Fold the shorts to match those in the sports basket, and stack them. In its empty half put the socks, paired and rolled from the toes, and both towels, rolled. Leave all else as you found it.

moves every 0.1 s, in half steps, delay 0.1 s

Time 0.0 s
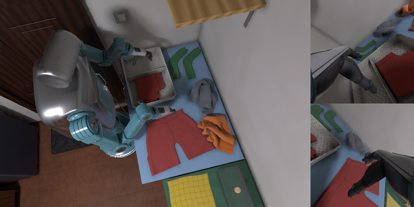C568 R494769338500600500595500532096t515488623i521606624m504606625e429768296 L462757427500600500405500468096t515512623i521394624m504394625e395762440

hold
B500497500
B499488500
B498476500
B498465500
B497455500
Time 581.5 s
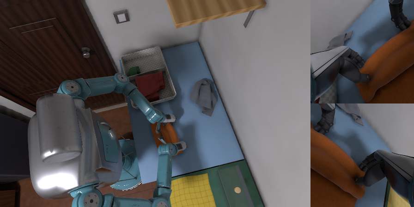C568 R515805293488599496594512532030t515523624i521568625m504569625e486734217 L501806335489599497406488469032t514479625i521431626m504432625e431739379

R494502498t500505500i500495500m500496500 L494504500t501494500i500506500m500505500
Rt500505500i500495500m500496500 L494504500t500494500i500506500m500505500
R495504496i500494500m500496500 L494504500t500494500i500506500m500505500
R495504496t500505500i500494500m500496500 L494504500500498500500t500493500i500506500m500505500
R495504496t500505500i500494500m500495500 L494504500t500493500i500507500m500506500
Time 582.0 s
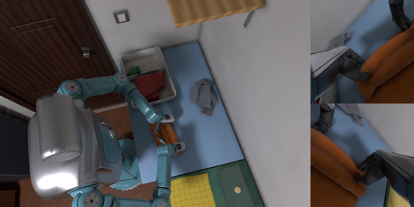C568 R514805293489599496594512532019t515528625i521561626m504563625e486734217 L500806335489599496406488469019t515473625i521439626m504439626e431740379

R494504498t500505500i500493499m500495500 L494504500t500492499i500507499m500506499
R493504496t500506500i500492499m500495500 L494504500t501497499i500508499m500506499
R493504496t500507500i500491499m500494500 L494504500i500508499m500506499
R493504496t501502499i500497499m500494499 L494504500i500508499m500506500
R493504496m500493499 L492506499i500508498m500506500
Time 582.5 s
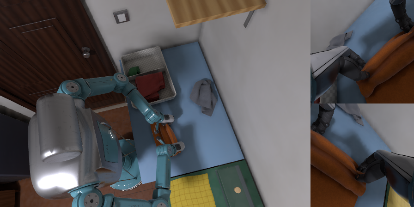C568 R513805293489599496594512532012t514530626i521557627m504559626e485734216 L499805334489599496406488468013t515473625i522445626m504445626e430740380

Rm500493499 Lt500496499i500503499m500506499
Rm500494499 L496504501m500507499
R499502497m500493499 Lt500488497i499507497m500503498
Rt501508498i500495498m500497498 Lt501481495i498512495m501505497
R499504497t501515496i499490497m500495497 Lt502474493i498516494m501506496
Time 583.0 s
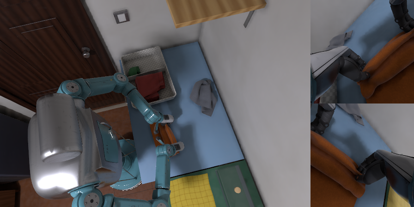C568 R512805292489599496594512532012t515528625i521556626m504554627e485734216 L499805334489599496406488468010t515474625i522448626m504449626e430740380

Rt502522494i499486495m500493496 Li498515494
Rt502522493i499486495m500492496
Rt503521493 Lt501476492i497515493m501508496
Ri498486494
Lt502476492
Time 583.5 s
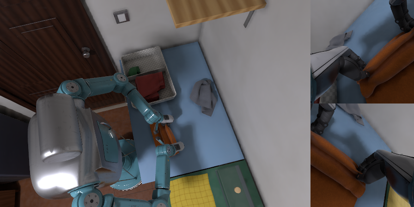C568 R512805292489599496594512532006t514533624i522554626m503553626e485734216 L498805334489599496406488469007t516471625i522450626m505449625e430740380

Rt503520493m501492496
hold
R505498497501500498500 L501500503501500498500
R511494499502500494500 L507494504502500494500
R519486500504502489500 L515486507504500489500
R524480504505502485500t503520493 L522480509505500485500i496514494
R530478505506500481500 L528478511506500481500
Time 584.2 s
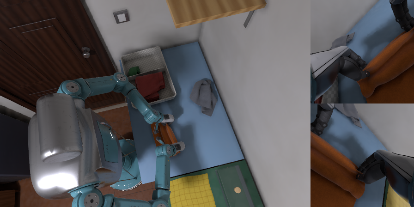C568 R515802293495600499595505531005t514533624i520554626m504553625e485734215 L501803335496600498405495468007t516471625i524450626m505449626e430740380

R533480508505500477500 L530480512507500477500
R535482509508500475500 L532482512508500475500t501475492m499509496
R534484511508500475500 L532484512510500476500
R529484507509500473500 L526484510509500473500
R518486504509500473500 L515486505509500473500t501474492i493513494m501509496
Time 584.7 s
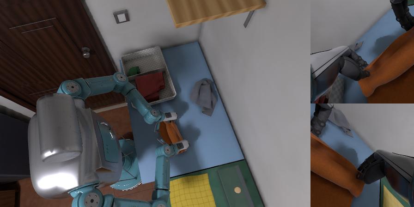C568 R524797296517598506593482531004t514534624i520554626m504553626e484735215 L510798338517598506407518469006t517471625i527451625m503449626e429741380

R506488500509500473500e490510491 L505488504509500473500
R499488497509500471500e489512490 L497488501509500471500e486510504
R494488498510500470500e485516489 L494488500510500470500m501510495
R492488498509500471500 L492488499510500470500i492514494
R489490494509500471500 L490490499509500471500
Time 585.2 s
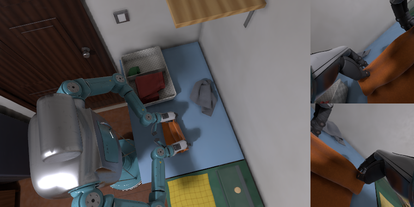C568 R525794296541590514585457529004t514534623i520554626m504553626e481739212 L511794339541590514415544472006t517470625i527451625m505449627e425744381

R487492494509500471500 L486492498511500472500
R483492493509502471500 L482490496511500472500
R482492492509502471500 L479492493509500471500
R480494491508500475500 L478494495508500475500
R482496492506500481500 L482496496506500481500
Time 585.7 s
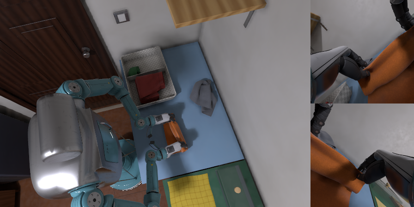C568 R521791295562576521572435524004t514535623i520554626m504553626e475744210 L507791337562576521428565476006t517471625i526451625m505449627e419748379

R489498494504500487500 L488498498504500489500
R496500499
hold
hold
R495502496501500498500e504498501 L494502500501498496500
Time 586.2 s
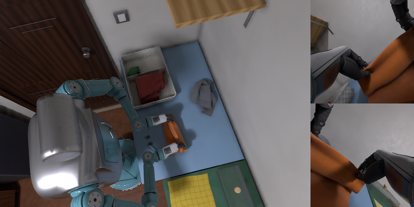C568 R520790295566572522568430523004t514535623i520554626m504553626e474746210 L506790337566572522431569477005t517470625i526451625m505449627e418749378

R489502494502500494500 L487502496502498492500
R483502493501500490500 L477504493504500489500e493506496
R477504493502502486500 L473504493506500487500
R475506492504502487500 L471504493507498485500
R475506492504500487500 L471504491504498487500
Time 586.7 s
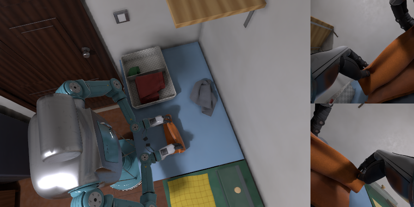C568 R516791293571566523563425521004t514535623i520555626m504553626e473747210 L501791335571566524438576479005t517470625i526451625m505449627e417751377

R476508490503500490500 L471506491503500490500
R476510490 L473510493
R476512490501500498500 L473514493501500498500
R478514491501500498500 L475514492501500498500
R480516491 L475516492
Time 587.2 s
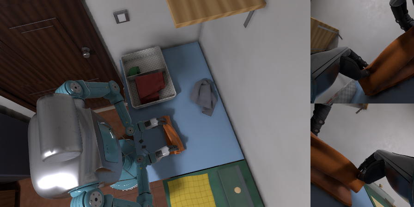C568 R509793291575561525558421519004t514535623i520555626m504554626e468750210 L494793333575561526443580481005t517470625i526451625m505449627e412754375

R480518491 L477516495
R481520494 L478520495
R481522494 L481522494
R485524493 L483524494e497506489
R487524494 L486526498e499506489
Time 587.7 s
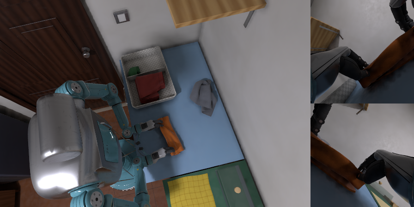C568 R504798289575561525558421519004t514535623i520555626m504554626e465752210 L489798331576560526443580481005t517470625i526451625m505449627e410756373

R493522496 L492522499
R497518497 L494518500500500500500
R499510497
L500506500
hold
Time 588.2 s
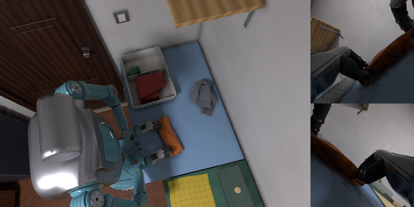C568 R503802289575561525558421519004t514535623i520555626m504554626e463754211 L487802330576560526443580481005t517470625i526451625m505449627e409757371

hold
L499502502
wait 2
Rt503516495i500488495m501494496 L499500502t500477492i493511495m499508495
R503498499t502506498i500498498m501502498 L499498502t499487496i495502498m499498497
R503496499t502495500i500509499m500510499e508496502 L501496503t499499498i497489500m499489498
R503494499t501491501i500512499m500512499 L501496503t500504499i500485500m500489498
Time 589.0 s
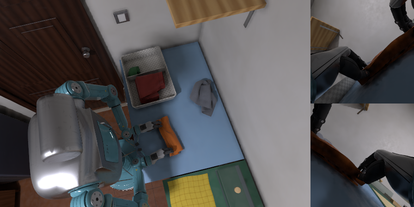C568 R503801289575561525558421519009t515534623i521558626m504558625e463754211 L487801330576560526443580481009t516469625i522445626m504444626e409757371

R502496501t501490502i500511500m500511500 L501496503t499506500i499483500m500487500
R500496500t500492501i500507500 L500496500i498488498m501489500
R496496501t500498500i500502500m500502500 L497496497i499496499m500494500
R490498497i500499500 L491496495t501500500i500501500m501500500
R489498496m500499500 L489496496t500499500i501503501m500502500
